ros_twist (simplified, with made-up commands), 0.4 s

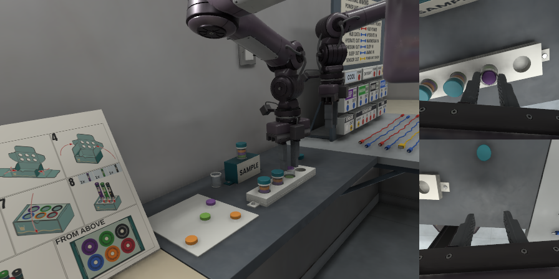R 374 -291 131, 0 0 -100, 15 -99 0, 45. L 393 -70 56, 0 0 -100, -32 -95 0, 27. Base. Camera -10 601 324, 71 -67 -23, -70 -71 -9

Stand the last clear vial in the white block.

right_twist: {linear: {x: 0.008, y: 0.017, z: 0.003}, angular: {x: 0.01, y: -0.02, z: 0.02}}
right_gripper: {position: 0.040}
left_twist: {linear: {x: -0.001, y: 0.008, z: 0.018}, angular: {x: 0.00, y: 0.00, z: 0.00}}
left_gripper: {position: 0.038}
cmd_vel: {linear: {x: 0.000, y: 0.000}, angular: {z: 0.000}}
